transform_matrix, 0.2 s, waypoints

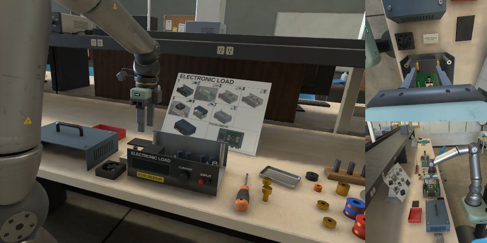R 452 -47 145, 0 1 -100, 100 -1 0, 50. Base. Camera -194 -362 388, 91 28 -30, 31 -95 6
matrix: 0.008 1.000 0.000 0.452 1.000 -0.008 0.007 -0.047 0.007 0.000 -1.000 0.145; gripper: 0.050
base: 0.000 0.000 0.000

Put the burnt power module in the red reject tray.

matrix: 0.009 1.000 0.000 0.454 1.000 -0.009 0.003 -0.101 0.003 0.000 -1.000 0.143
